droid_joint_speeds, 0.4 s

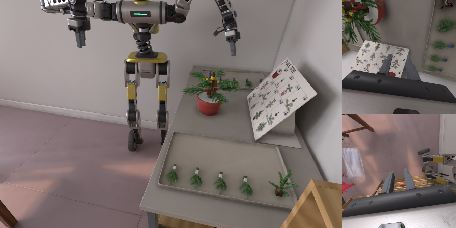R joints 107 54 -91 111 100 -107 -26, 396 -251 1111, -2 -16 -99, -99 12 0, 25. L joints 141 17 105 126 -88 -51 -78, 229 547 1033, 42 18 -89, -86 40 -32, 36. Torso joints 462. Base. Camera 1374 242 1376, -83 -4 -56, -5 100 1

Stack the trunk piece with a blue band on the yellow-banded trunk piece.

[0.00, 0.00, 0.00, 0.00, 0.00, 0.00, 0.00, 0.77, 0.24, 0.39, -0.20, 0.32, 0.34, -0.09, 0.46, 0.67, 0.000, 0.000, 0.000, 0.000]
